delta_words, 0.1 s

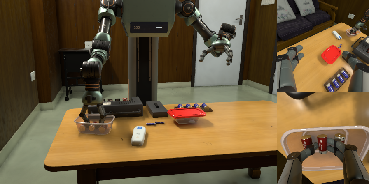R -192 392 992, 0 99 -11, 99 -2 -15, 21, tips 0 -19 145, 12 18 147, -12 18 147. L 356 137 1157, -44 56 -70, -85 0 53, 106, tips 0 62 145, 12 -61 147, -12 -61 147. Base. Camera 420, 0 24 97, 100 0 0

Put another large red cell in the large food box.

R right 0 tipaway 0 close 15t500509497i500493498m500493498 L right 0 tipaway 0 open 1t500500500i500501499m500500500 B500500500
